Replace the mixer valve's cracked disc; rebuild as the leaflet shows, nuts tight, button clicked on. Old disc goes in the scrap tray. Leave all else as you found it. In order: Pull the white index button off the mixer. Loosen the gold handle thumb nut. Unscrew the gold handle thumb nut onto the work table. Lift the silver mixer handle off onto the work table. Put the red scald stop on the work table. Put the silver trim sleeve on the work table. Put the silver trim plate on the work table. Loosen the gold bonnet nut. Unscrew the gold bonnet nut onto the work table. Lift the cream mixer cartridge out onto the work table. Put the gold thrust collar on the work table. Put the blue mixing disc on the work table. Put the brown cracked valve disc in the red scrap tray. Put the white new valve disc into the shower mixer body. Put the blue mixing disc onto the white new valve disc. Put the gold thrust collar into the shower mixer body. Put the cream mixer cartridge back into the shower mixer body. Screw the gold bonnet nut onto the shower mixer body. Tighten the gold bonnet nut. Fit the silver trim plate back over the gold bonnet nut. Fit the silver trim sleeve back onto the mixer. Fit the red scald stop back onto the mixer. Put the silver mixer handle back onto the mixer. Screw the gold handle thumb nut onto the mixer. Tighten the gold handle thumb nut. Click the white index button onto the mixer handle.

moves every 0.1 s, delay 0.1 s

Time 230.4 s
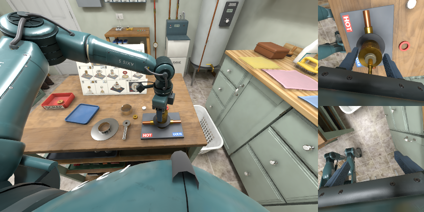C546 R622559280499600500598501482110e633523208 L506597328500600500532500595061e435520318 E510546

L500500500500500500460
L500500500500500500460
L500500501500500500460
L500500501500500500490
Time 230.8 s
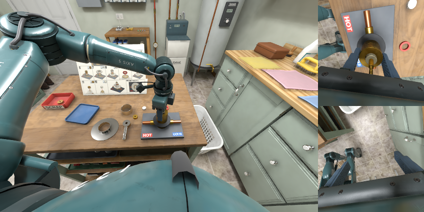C546 R622559280499600500598501482110e633523208 L506597328500600499532500595051e435520318 E510546

L500500501500500500490
L501500501500504500490
L501500501500522500500
L501500501500541499500
L500500501500551499500
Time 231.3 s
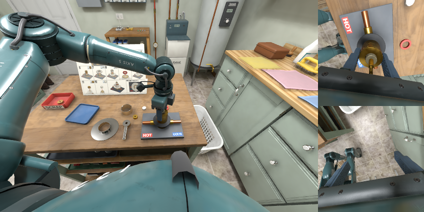C546 R622559280499600500598501482110e633523208 L506597328500600500544500590051e435521318 E510546

L501500501500553499500e499505501
L501500501500553499500
L501500501500553499500
L501500501500552499500
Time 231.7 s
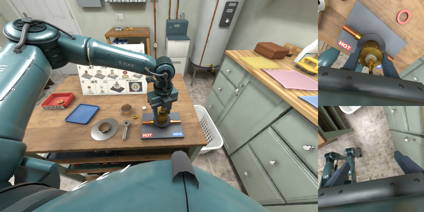C546 R622559280499600500598501482110e633523208 L506597328500600500594500533051e434523319 E510546

L501500501499552499500
L501500501499552499500e499505501
L501500501499552498500
L501500501500553498500
